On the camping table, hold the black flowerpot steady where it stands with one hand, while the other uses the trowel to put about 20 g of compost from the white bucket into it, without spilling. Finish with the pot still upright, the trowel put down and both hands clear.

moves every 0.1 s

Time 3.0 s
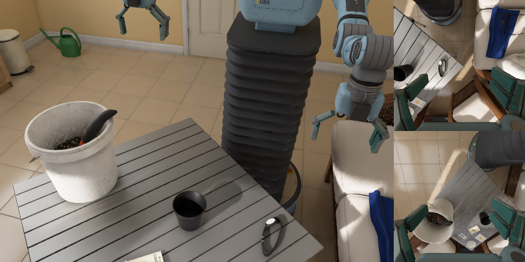C539 R460595477500600500596500473120e468513532 L587625390500600500596500473120e602586445

hold
R499500500
R496499501499497501500
R490499503498493502500
R483498504497488503500
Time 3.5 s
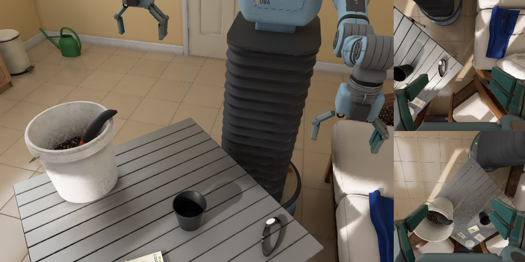C539 R458594478499600499597501478120e467514534 L587625390500600500596500473120e602586445

R475499506496484504500
R468500507496480507500
R461501508495476509500
R457503508495473512500
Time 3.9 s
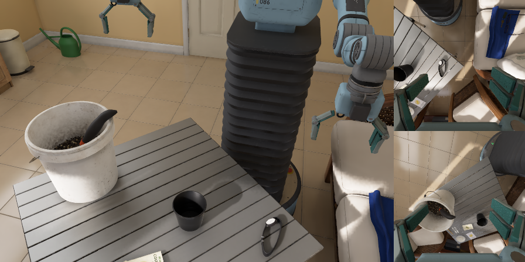C539 R446594480493599491600507504120e459522543 L587625390500600500596500473120e602586445

R453507507496471514500
R450511506497470517500
R449516504498470520500
R451520500500471522500
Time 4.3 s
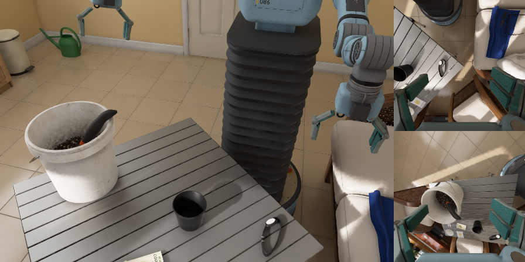C539 R426599483480596478586528544120e450543554 L587625390500600500596500473120e602586445

R454524496502471523500
R459526492504473524500e492574494
R467528485507475524500e498581485
R476529478509476524500e505578471
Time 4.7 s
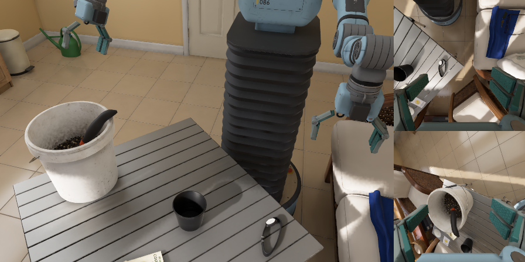C539 R409609479463588470550545574120e446573553 L587625390500600500596500473120e602586445

R486528472512478522500
R497526467514480520500
R507520463515481519500
R516514460516482517500
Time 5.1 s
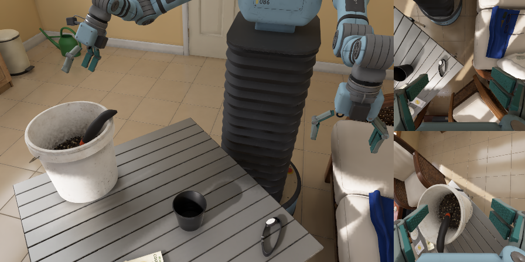C539 R407620467450582472512538592120e453598534 L587625390500600499596500473120e602586445

R524508459517483514500
R530501460517485511500
R535496462516486510500
R537491466515487508500
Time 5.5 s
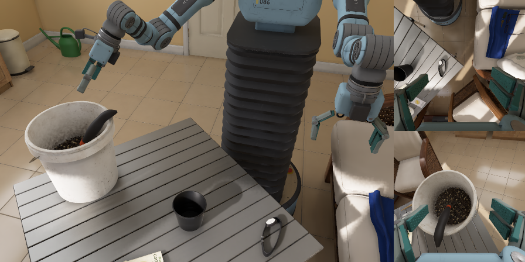C539 R418621451443579479485515598120e468609510 L587625390500600500596500473120e602586445

R537487470514488507500
R534485475513490505500
R530485480511492504500
R526486485509493503500
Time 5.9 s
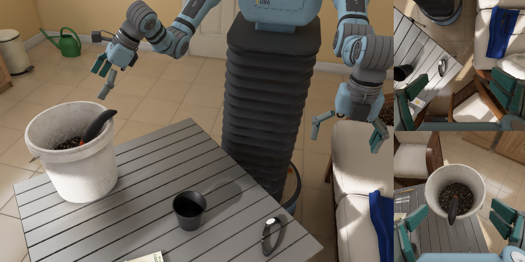C539 R431616441440578484471497596120e482608494 L587625390500600500596500473120e602586445

R520490490506495502500
R512494494504497501500
R505497498
hold
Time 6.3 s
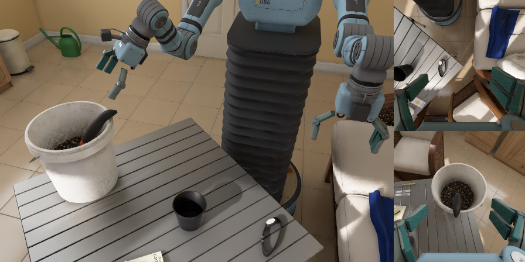C539 R438612437439578487465488593120e487606489 L587625390500600500596500473120e602586445

R500500500
hold
R501500500500500500460
R500502500500500499460
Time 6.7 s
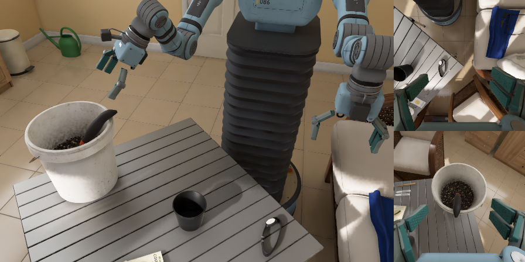C539 R438612437439578487465488593118e488606489 L587625390500600500596500473120e602586445

R498507500500500499460
R496514500500500498460
R495520500501500497463
R494524499501500497500
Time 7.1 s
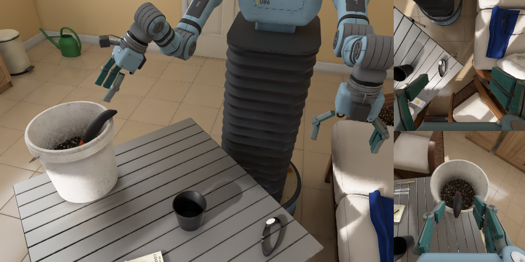C539 R437617437441580487465489593052e486607490 L587625390500600500596500473120e602586445

R494527499501501496500
R493528499501501496500
R492526498501500495500
R489525498502500494500
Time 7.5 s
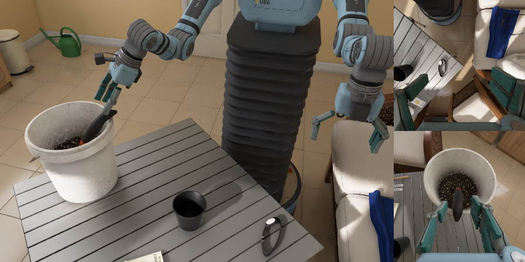C539 R434629436446583490465488593050e485608492 L587625390500600500596500473120e602586445

R487523498502500493500
R487521497502500492500
R488519497502500493500
R489518498501501494500
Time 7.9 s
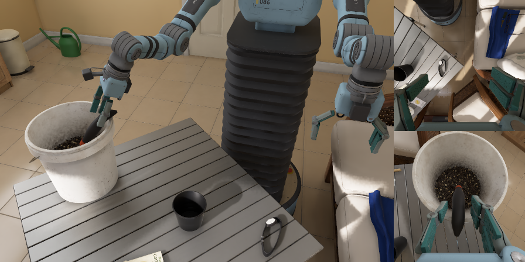C539 R428638435455589495465488593050e481603490 L587625390500600500596500473120e602586445

R490517499501501495500
R491516499500500497500
R492516498500500498500
R493516498
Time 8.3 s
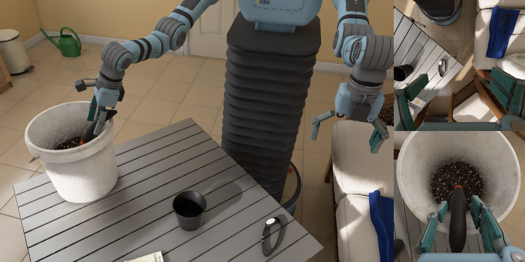C539 R425645435459591496465488593050e479597488 L587625390500600500596500473120e602586445

R494514498500500499500
R495510499
R496507499
R498504499
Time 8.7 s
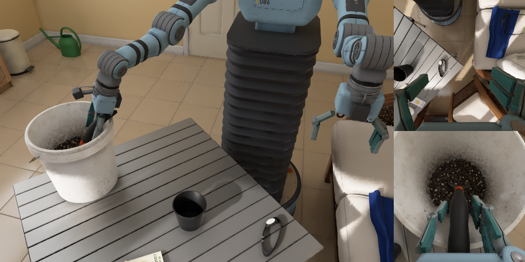C539 R422651434461592497465488593050e478592486 L587625390500600500596500473120e602586445

hold
hold
R500499500500500500460
R500499500500500499460
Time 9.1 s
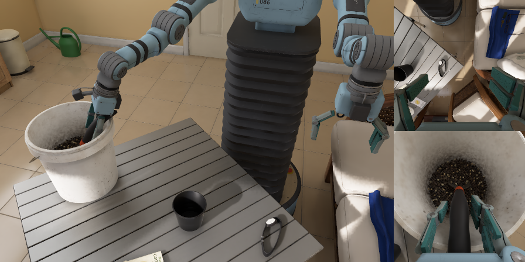C539 R422651434461592497465488593047e478592486 L587625390500600500596500473120e602586445

R500500500500500500460
R500500500500500500460
hold
hold
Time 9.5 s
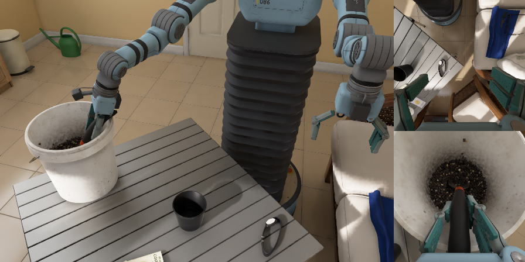C539 R422651434461592497465488593030e478591486 L587625390500600500596500473120e602586445

hold
hold
hold
hold
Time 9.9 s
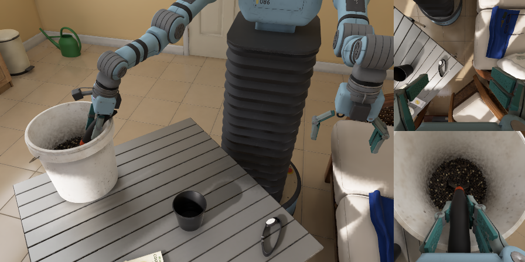C539 R422651434461592497465488593030e478591486 L587625390500600500596500473120e602586445

hold
R500497501499500500500
R500493501498501501500
R500487501497501503500
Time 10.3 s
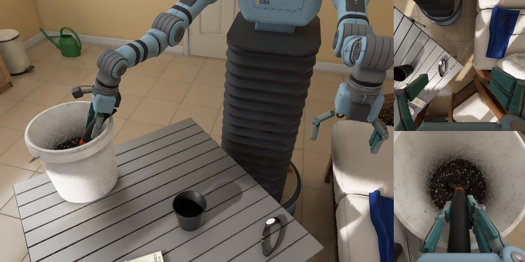C539 R422649434461592496466490593030e478594487 L587625390500600500596500473120e602586445

R501482502497501504500
R504479503497500506500
R507477503498500507500
R511478503498500508500
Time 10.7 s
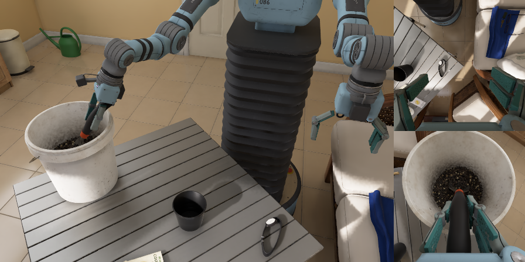C539 R424641435454588492466491594030e479602491 L587625390500600500596500473120e602586445

R512479502497501509500
R514480503495503509500
R515480504493505509500
R516481505491508508500
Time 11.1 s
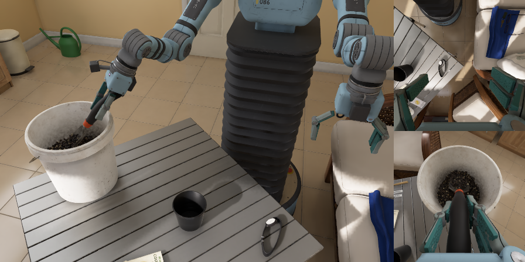C539 R430633437443581486471496596030e483610495 L587625390500600500596500473120e602586445

R515482505489510507500
R513485504487512505500
R511487503486512503500
R508490503486512502500
